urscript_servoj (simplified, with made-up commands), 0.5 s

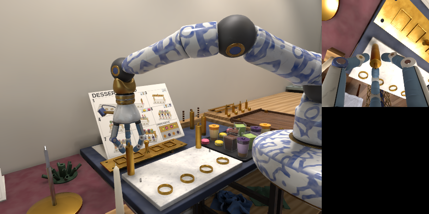R joints -75 63 -54 67 49 72 110, 452 440 118, 1 0 -100, 6 -100 0, 30, tips 0 -23 146, 20 12 146, -20 12 147. Torso joints 525. Base. Camera -152 753 399, 78 -58 -22, -61 -79 -4
servoj([-1.3040, 1.0910, -0.9477, 1.1664, 0.8471, 1.2623, 1.9204])
rq_move(202)
set_thumb([0.000, -0.023, 0.146])
set_index([0.020, 0.012, 0.146])
set_middle([-0.020, 0.012, 0.147])
set_torso([0.525])
set_base([0.000, 0.000, 0.0000])

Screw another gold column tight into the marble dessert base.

servoj([-1.2307, 1.0209, -0.7638, 1.1630, 0.6770, 1.1976, 0.8999])
rq_move(197)
set_thumb([0.000, -0.024, 0.147])
set_index([0.021, 0.012, 0.146])
set_base([0.000, 0.000, -0.0001])
